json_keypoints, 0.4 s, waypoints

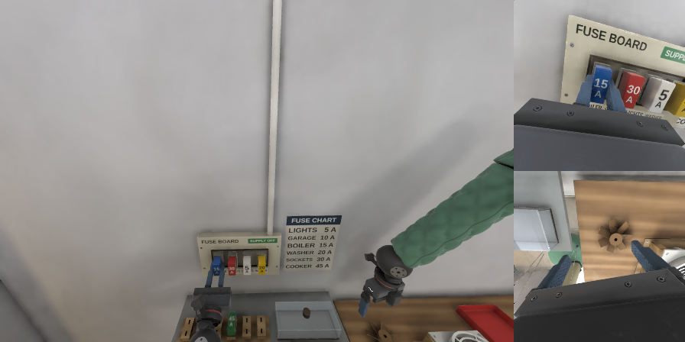R 414 -527 1024, 0 0 -100, 0 -100 0, 110. L 617 -14 1137, 95 -23 23, -24 -97 0, 24. Camera 151 -29 1667, 90 -25 -35, -27 -96 0
{"right": {"points": [413.9, -527.3, 1143.8, 413.8, -461.8, 1024.1, 413.8, -591.8, 1023.6]}, "left": {"points": [503.5, 14.3, 1110.2, 611.7, -35.0, 1137.4, 622.3, 7.7, 1137.4]}}

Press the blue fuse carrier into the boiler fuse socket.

{"right": {"points": [413.7, -527.3, 1143.9, 413.7, -462.1, 1024.1, 413.8, -592.1, 1023.8]}, "left": {"points": [503.2, 13.6, 1109.4, 609.7, -42.7, 1136.7, 623.7, 13.6, 1136.6]}}
